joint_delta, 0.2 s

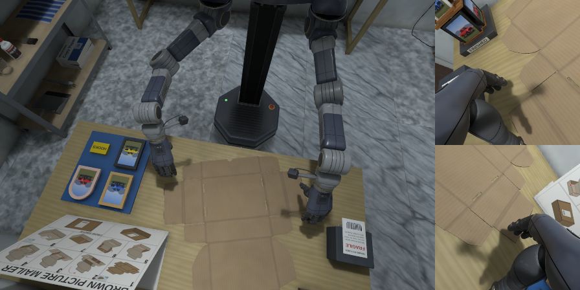R joints 30 80 -55 46 63 -80 -13, 673 -275 892, -16 -6 -98, 92 36 -17, 96, tips 15 -12 123, 21 106 124, 4 106 125, -13 107 122, -28 104 102. L joints 8 83 -29 22 23 -77 14, 741 236 892, -17 -3 -99, -97 -19 17, 96, tips 15 12 123, 21 -106 124, 4 -106 125, -13 -107 122, -28 -104 102. Torso joints 465. Base. Camera 898 -29 1668, -38 -9 -92, -19 98 -2

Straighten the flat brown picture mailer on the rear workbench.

R499500505501496496500500t500500500 L500499508506493495499500 T481 B500500500
